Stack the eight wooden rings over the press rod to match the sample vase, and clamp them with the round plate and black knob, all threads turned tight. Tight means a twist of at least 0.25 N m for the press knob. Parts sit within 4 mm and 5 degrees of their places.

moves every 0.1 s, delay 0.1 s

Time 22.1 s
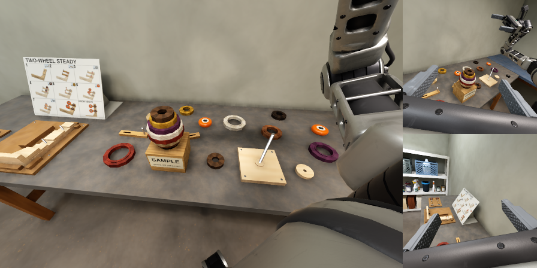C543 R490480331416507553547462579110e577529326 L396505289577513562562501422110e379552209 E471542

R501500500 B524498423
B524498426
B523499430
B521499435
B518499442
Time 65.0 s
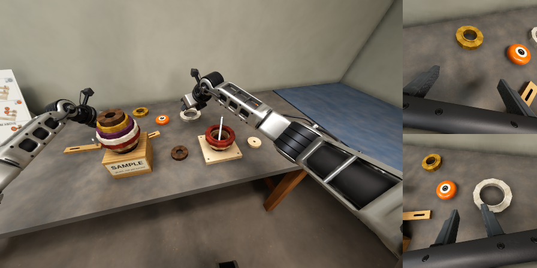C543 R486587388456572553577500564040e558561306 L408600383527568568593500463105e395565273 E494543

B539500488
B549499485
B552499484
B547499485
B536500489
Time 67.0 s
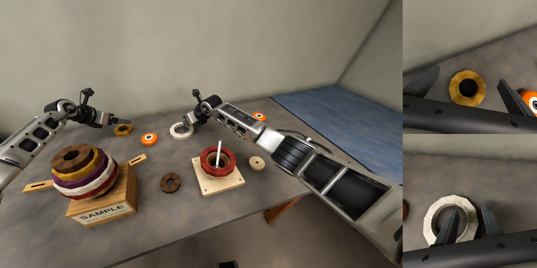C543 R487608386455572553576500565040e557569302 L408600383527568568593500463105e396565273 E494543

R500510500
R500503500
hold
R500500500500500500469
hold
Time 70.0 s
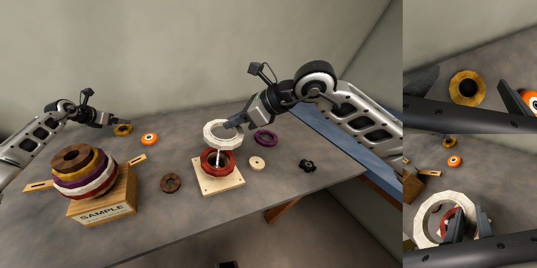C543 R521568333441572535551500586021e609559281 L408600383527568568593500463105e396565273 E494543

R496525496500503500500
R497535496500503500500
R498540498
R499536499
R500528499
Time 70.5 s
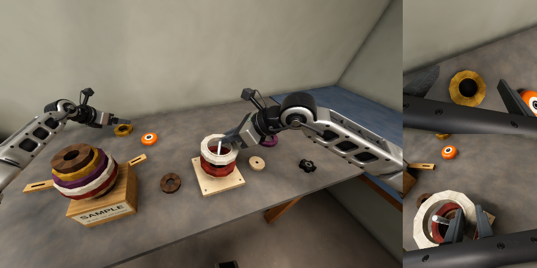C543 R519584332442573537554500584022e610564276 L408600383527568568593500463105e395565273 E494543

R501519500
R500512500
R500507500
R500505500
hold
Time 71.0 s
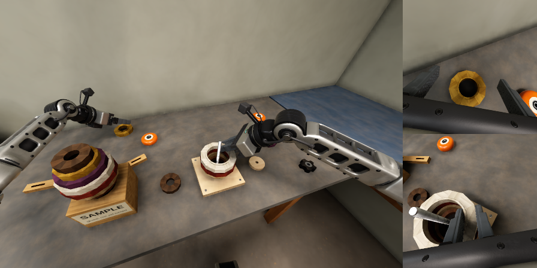C543 R520592332442573537554500584021e610568272 L408600383527568568593500463105e396565273 E494543

hold
R500500500500500500511
hold
hold
hold
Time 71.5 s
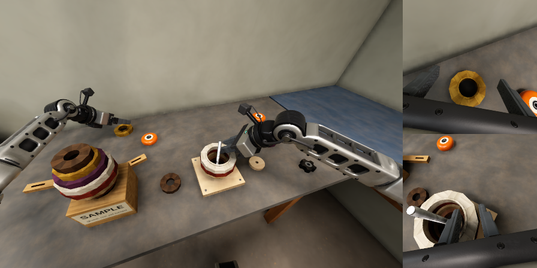C543 R520593332442572538554500584032e610568272 L408600383527568568593500463105e396565273 E494543

R500498500
R502486500500501500500
R507474501500502500505
R519475510499508500500
R532483520499514500516
R540497526499517499500
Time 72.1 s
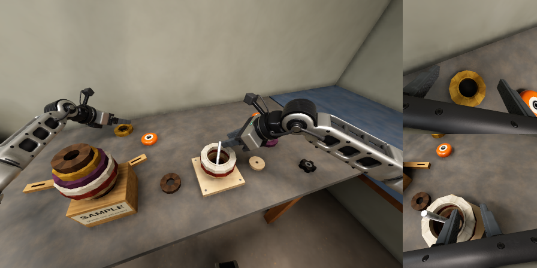C543 R524584334445573541559500581037e612564273 L408600383527568568593500463105e396565273 E494543

R544511528499518499516
R546517529499518499500
R547518529499518499516
R546518528499519499500
R546519528499519499516
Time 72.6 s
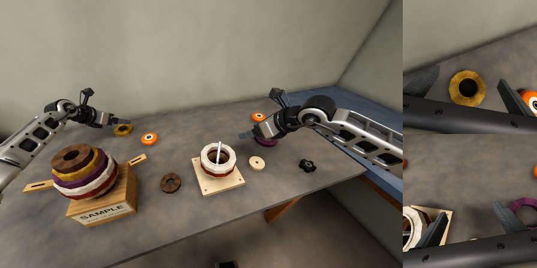C543 R548589349462574555582501557085e618560266 L408600383527568568593500463105e395565273 E494543

R546519528499518499500
R544517526499517499509
R536514521499515499500
R527511516500512499500
R515506509
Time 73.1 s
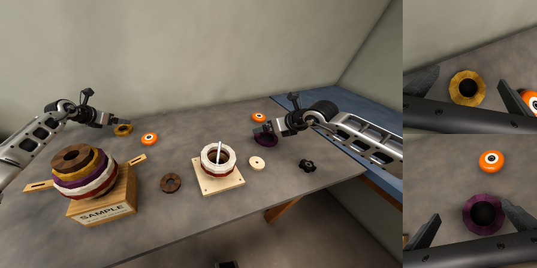C543 R572598362482576562596501527110e618561266 L408600383527568568593500463105e395565273 E494543

hold
hold
hold
hold
hold
R499509501
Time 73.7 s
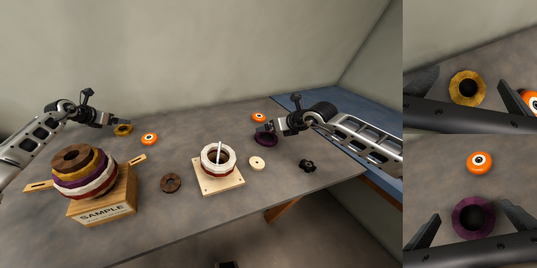C543 R576600365486576563598500522110e617562266 L408600383527568568593500463105e396565273 E494543

R499519501500501500500
R499524500
R499523500
R500519500
R500515500
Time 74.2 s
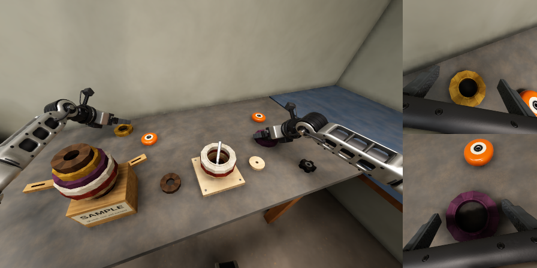C543 R575610365486576564598500521110e615565265 L408600383527568568593500463105e396565273 E494543

R500509500
hold
hold
R500500500500500500475
hold
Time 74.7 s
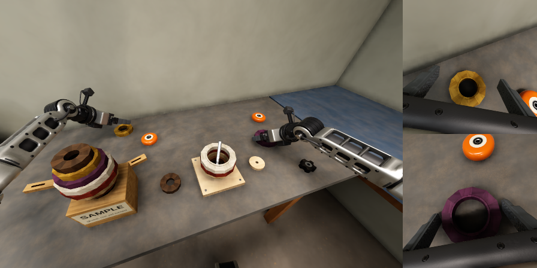C543 R576613365486576564598500521110e615567265 L408600383527568568593500463105e396565273 E494543

hold
hold
R500497500
R498485498500497500500
R494471496500493500500
R484463490500489500500
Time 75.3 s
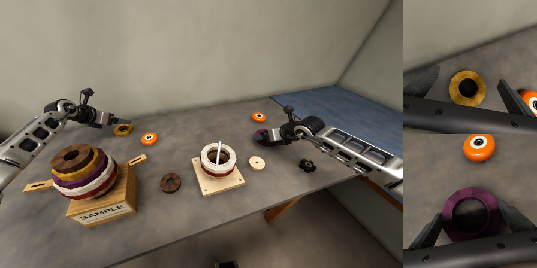C543 R575611364485576563597500523098e615566265 L408600383527568568593500463105e395565273 E494543

R475461484500486500500
R470463480500485500500
R468465478500485500500
R467467477500485500500
R466468476500485500500
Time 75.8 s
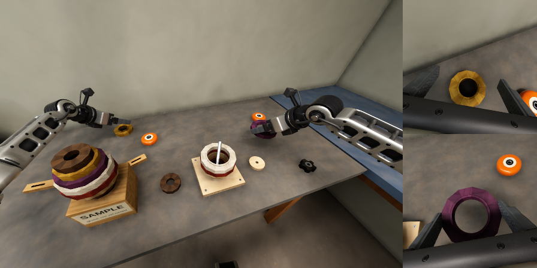C543 R562591356470576558589499546098e619558265 L408600383527568568593500463105e396565273 E494543

R465469476499485501500
R465470475499485501500
R464471474500485500500e494496514
R463474474500485500500e491497517
R461479472500485500500
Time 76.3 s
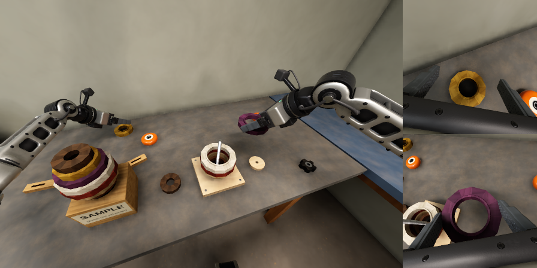C543 R543574342455576547572500569098e617555270 L408600383527568568593500463105e396565273 E494543

R460484471500485500500
R460493470500485500500
R461500471499486501500
R467502476499489501500
R476502482500492500500
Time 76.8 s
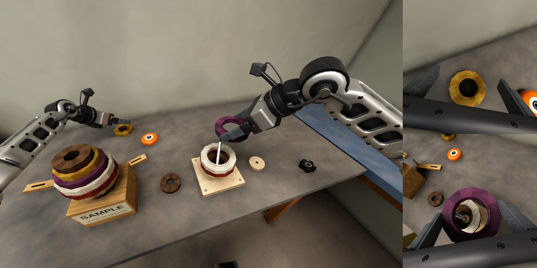C543 R521567327444576533550500586098e609558281 L408600383527568568593500463105e396565273 E494543

R487502490500495500500
hold
hold
hold
R500516500 L501510498
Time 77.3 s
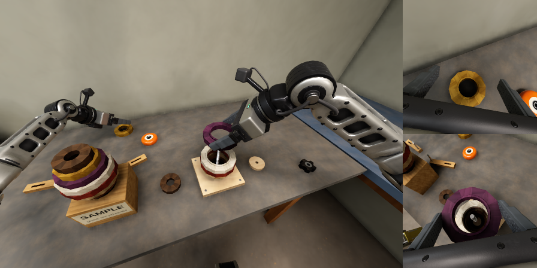C543 R514568322441576528543500590098e606560284 L408600383527568568593500463105e396565273 E494543

R500532500 L503519497
R500538500 L503523497
R501537500 L501522499
R501528500 L500520499500501500500
R500516500 L501515500
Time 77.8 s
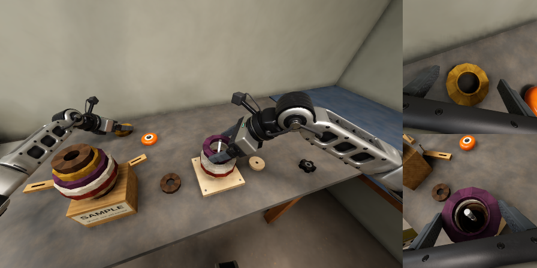C543 R514583322441576528543500590098e608566278 L409609381527568568593500463105e397568272 E494543

R500510500 L500508500
R500507500
hold
hold
R500500500500500500512 L500500500500500500463
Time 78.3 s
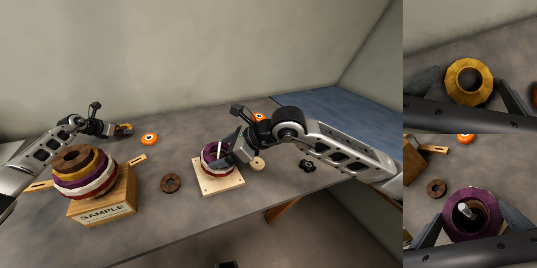C543 R514589322441576528543500590098e608567276 L409613381528568568593500462105e398570272 E494543

hold
hold
hold
R501498499 L501497500
R509486496 L503483499
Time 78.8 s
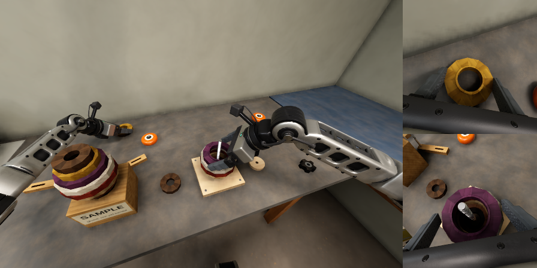C543 R514589322441576528543500590110e608567276 L409613381528568568593500462080e398570272 E494543

R519474493500501500500 L507468497
R530470495500503500500 L517459492
R537474502500506500493 L527457487500501500500
R541491516500511500500 L532457485
R541510530500515500494 L533459484
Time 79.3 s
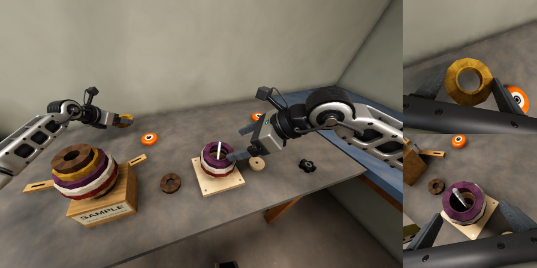C543 R528577321444576532550500587103e617557269 L418594377528568568592501462080e392565269 E494543

R538519540500517500500 L535461484499501499500
R533519544500518500494 L536462483
R526519548500519500500 L537462483500501500500
R519519551500519500494 L537462483500502500500
R513519552500518499500 L537463483
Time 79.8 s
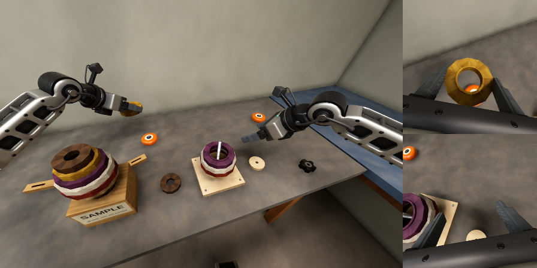C543 R547586344457576549575501566085e620556265 L437573367529568568592500461080e390560269 E494543

R509518551500517499497 L535465484
R505514543501515500500 L529471487500501500500
R502511532501511500500 L522477490
R500506518501506499500 L512487494
hold
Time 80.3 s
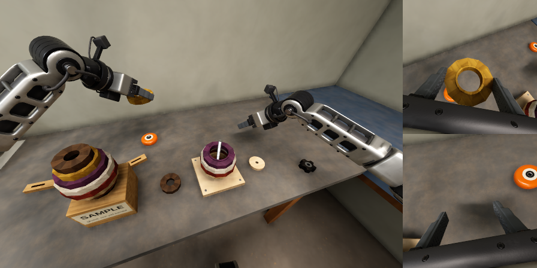C543 R551594367471576558590500544082e609566276 L453557360530568567591500459080e393555276 E494543

hold
hold
B498500500
B491500500
B477500500
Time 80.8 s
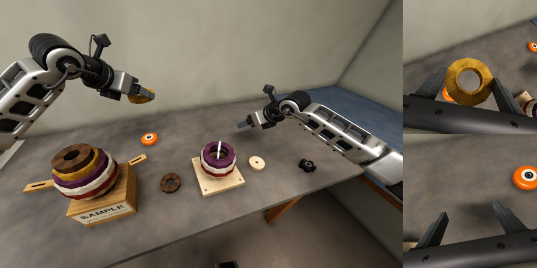C543 R551595367472576559590500543082e608566277 L453557359530568567591500459080e394555277 E494543

B463500500
B451500500
B446500500
B446500501
B452500501
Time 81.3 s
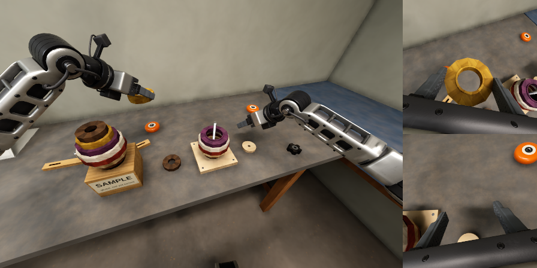C543 R551594367472576559590500543082e607566281 L453556360530568567591500459080e393555280 E494543

B463500500
B478500500
hold
hold
hold
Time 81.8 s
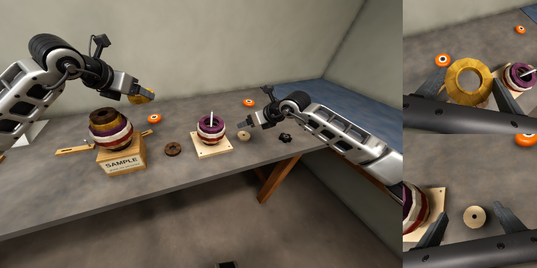C543 R551594367472576559590499543082e608566277 L453556360530568567591500459080e394555277 E494543

hold
hold
hold
L503485500500499500500
L509473500500498500500
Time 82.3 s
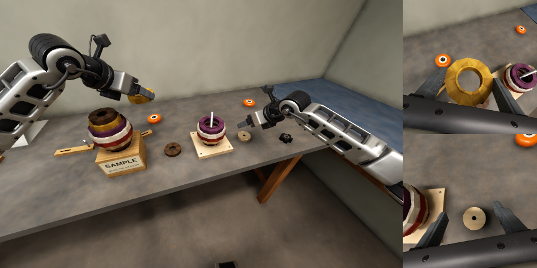C543 R551594367472576559590500543082e608566277 L453556359530568567591500459080e394555277 E494543

L525485500500497500500
L541505500500496500500
L548515500500495500500
L549517499500496500500
L549515498500496500500
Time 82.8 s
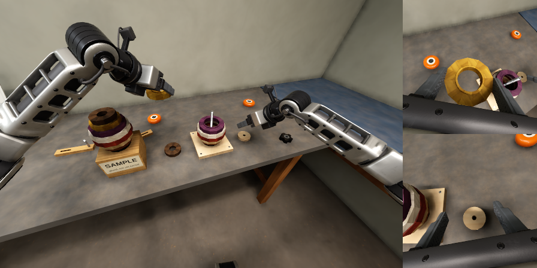C543 R551594367472576559590500543082e608566277 L471554359525568569594500466080e404553286 E494543

L550510499500497500500
L549505501500503500500
L547505503500509500500
L545513503501512500500
L544521502501512499500
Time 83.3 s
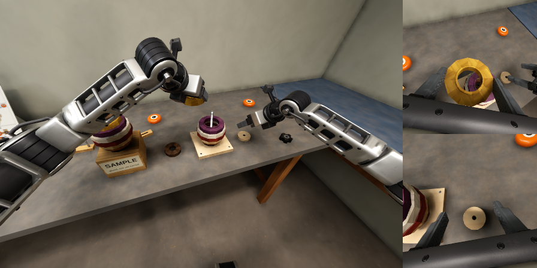C543 R551594367472576559590500543082e608566277 L498559359528568568592500461080e423554295 E494543

L537522501500510499500
L527517501500508500500
L514509500
L504503500
hold
